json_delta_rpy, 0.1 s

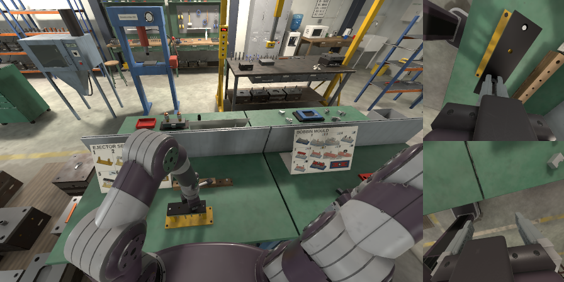R 239 -500 258, 0 0 -100, 0 -100 0, 94. L 332 75 151, 1 0 -100, 94 35 0, 12. Base. Camera 24 -3 861, 72 -1 -69, -2 -100 0

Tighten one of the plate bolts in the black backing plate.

{"left": {"grip": 0.00}}
